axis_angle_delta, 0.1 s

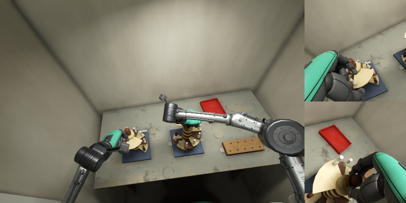R 507 -1 1073, -1 0 -100, 31 -95 0, 18, tips 15 30 124, 24 64 125, 5 63 124, -10 42 56, -22 41 51. L 422 291 1136, 0 -26 -97, -100 0 0, 20, tips 15 -22 124, 15 -71 125, 6 -43 74, -10 -41 66, -21 -39 59. Base. Camera 158 139 1741, 62 2 -79, -11 -99 -12

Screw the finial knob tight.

right position: 0.1 -0.2 0.2; rotation: -0.17 0.03 -0.99 2.7; gripper: 0.3; thumb: 0.5 2.6 -1.0; index: -0.2 -1.3 -0.4; middle: 0.0 -0.9 -0.4; ring: 0.0 0.0 0.0; little: 0.0 0.0 0.1
left position: 0.0 0.0 0.0; gripper: 2.0; thumb: 0.0 0.0 0.0; index: 0.0 0.1 0.0; middle: 0.0 0.0 0.0; ring: 0.0 0.0 -0.1; little: 0.0 0.0 0.0
base: 0.0 0.0 0.0
